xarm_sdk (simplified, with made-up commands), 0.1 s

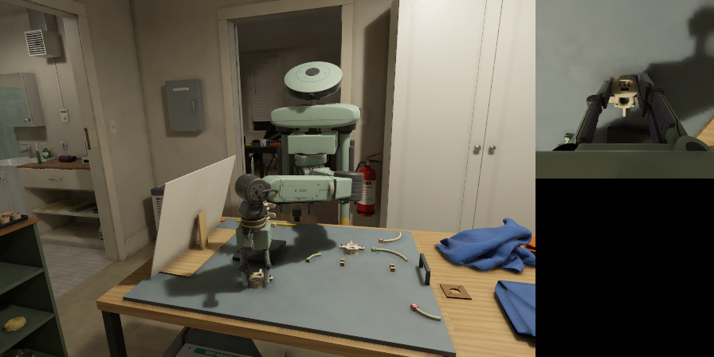R 821 -62 900, 0 0 -100, 13 -99 0, 41. Base. Camera 1518 190 1355, -93 -28 -24, -28 96 -4
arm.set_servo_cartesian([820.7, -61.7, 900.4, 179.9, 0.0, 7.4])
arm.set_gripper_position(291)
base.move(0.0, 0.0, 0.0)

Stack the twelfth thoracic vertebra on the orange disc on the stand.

arm.set_servo_cartesian([820.5, -62.2, 905.4, 179.9, 0.0, 6.7])
arm.set_gripper_position(233)
